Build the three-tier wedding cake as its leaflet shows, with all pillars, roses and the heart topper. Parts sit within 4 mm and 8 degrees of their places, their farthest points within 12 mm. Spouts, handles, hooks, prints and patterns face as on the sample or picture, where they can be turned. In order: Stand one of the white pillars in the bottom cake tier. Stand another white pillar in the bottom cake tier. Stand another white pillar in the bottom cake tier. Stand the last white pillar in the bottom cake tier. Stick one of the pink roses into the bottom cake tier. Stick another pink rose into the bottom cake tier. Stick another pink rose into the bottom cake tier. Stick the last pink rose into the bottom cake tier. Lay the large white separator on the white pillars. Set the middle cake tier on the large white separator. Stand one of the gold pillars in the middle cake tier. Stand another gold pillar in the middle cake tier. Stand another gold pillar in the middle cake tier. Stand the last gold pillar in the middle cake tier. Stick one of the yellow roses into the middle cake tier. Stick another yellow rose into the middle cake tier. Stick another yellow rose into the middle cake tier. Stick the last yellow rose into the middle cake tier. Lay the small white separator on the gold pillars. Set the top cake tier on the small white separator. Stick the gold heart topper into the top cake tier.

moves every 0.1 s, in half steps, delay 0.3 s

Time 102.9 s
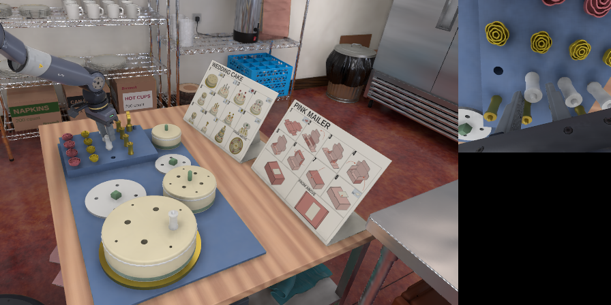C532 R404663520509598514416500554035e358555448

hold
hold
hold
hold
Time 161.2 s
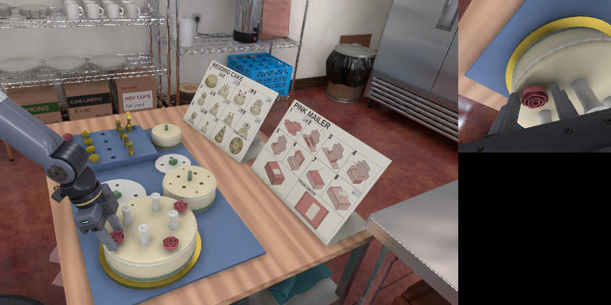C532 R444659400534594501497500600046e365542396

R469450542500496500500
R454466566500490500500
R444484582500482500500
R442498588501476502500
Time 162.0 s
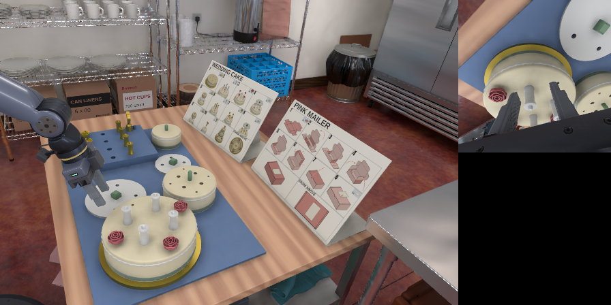C532 R431644422534594505483501598046e346535401

R440516591500468500500
R440516591502468499500
R440516591503468501500
R441516590503468501500
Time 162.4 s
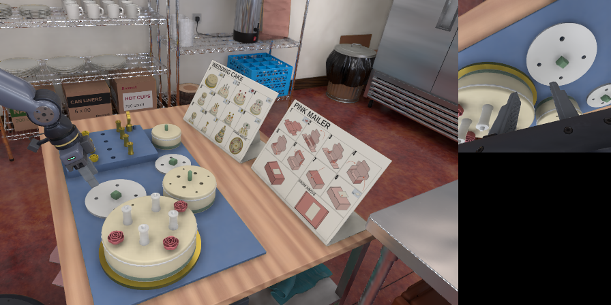C532 R418646442532594512461501592046e341534404

R440518591501468502500
R440518591501470502500
R438516592503470501500
R440514591503468501500
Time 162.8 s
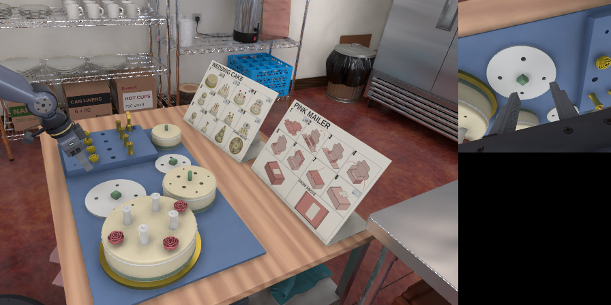C532 R405650462528594520441501581046e340534408

R440516591501468502500
R440516591501468502500
R438516592502468499500
R438516592502468499500
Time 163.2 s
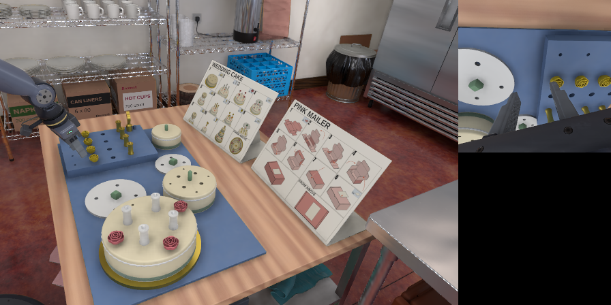C532 R392653483522594525424501565046e340536416

R437516590501470502500
R437516590501470502500
R440516589503474501500
R442518588503478501500
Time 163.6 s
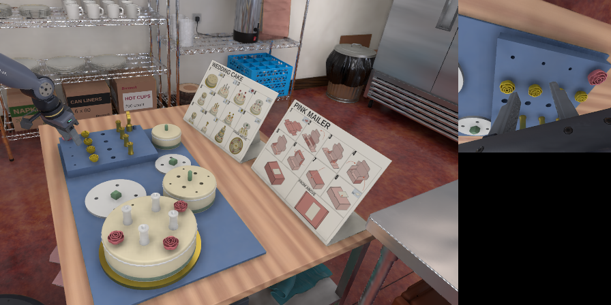C532 R379656503516594530411501546046e341539427

R448526576500486500500
R458532560500492500500
R473542537
R487548515
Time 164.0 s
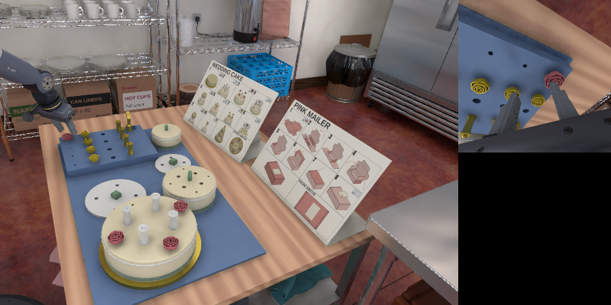C532 R367660523510594532404500529046e339544439

R496540502
R498528496
R500514496
hold
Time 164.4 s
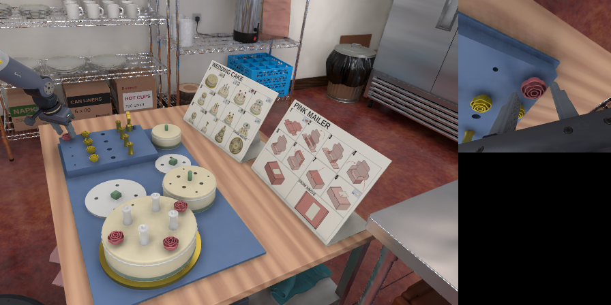C532 R362669530509594532404500527046e339550450

hold
hold
hold
hold
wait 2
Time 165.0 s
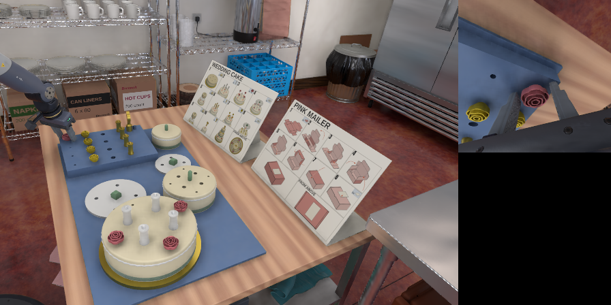C532 R362672530509594532404500527046e340552452

R500498496500500500460
R500498496500500500460
R499500498502500499460
R499500498502500499464
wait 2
R498490496
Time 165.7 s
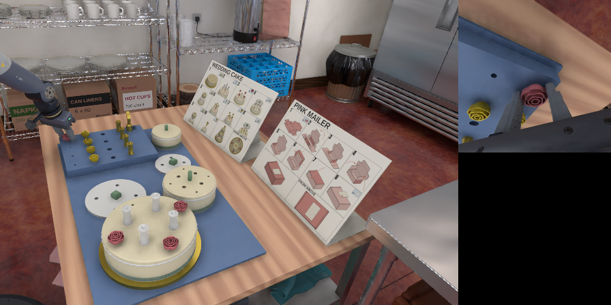C532 R362671530510594533404500527035e340552452

R498474496
R503458492
R510448484
R526450466498504501500
R546462444500508500500
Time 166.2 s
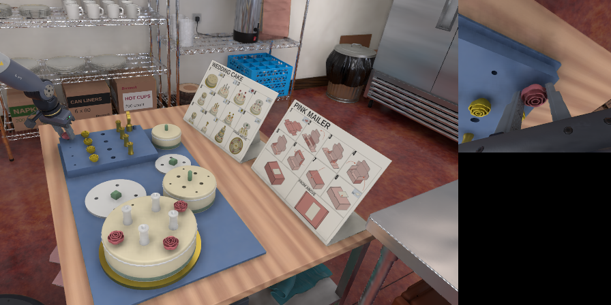C532 R362669530510594533404500527034e339551450

R563476428500514500500
R571482417500522500500
R572486414500528500500
R572488414500530500500
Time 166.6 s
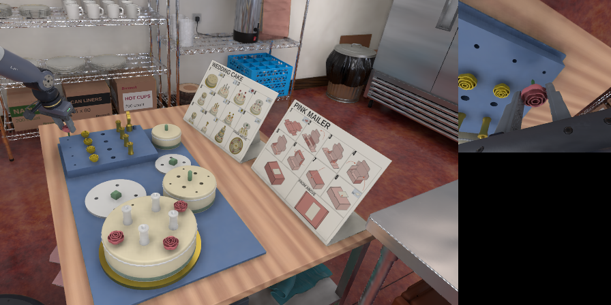C532 R368659524510594532405500530034e340545441

R574488413500530500500
R574488413499528498500
R573488412499528498500
R571488413500530500500
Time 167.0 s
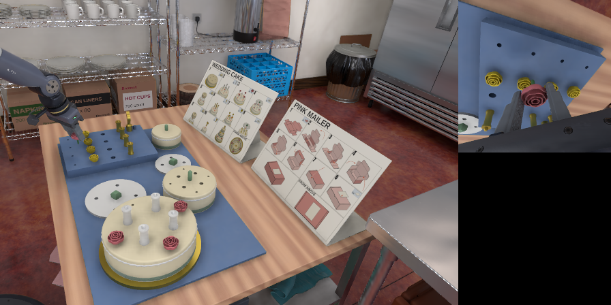C532 R383655506516594530412500548034e343540430

R573488412500530500500
R574488413500530500500
R575488411498530501500
R575488411497530499500
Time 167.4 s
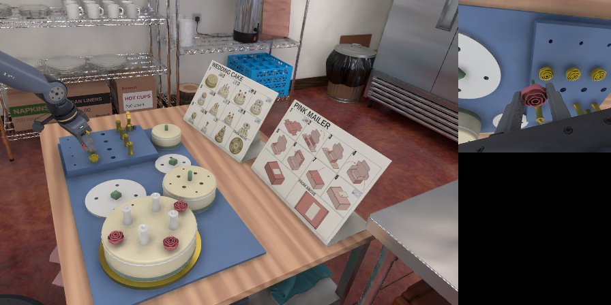C532 R399653487522594526424500566034e345538421

R573488412499528498500
R575488411499528498500
R575488411500530500500
R573490412500530500500
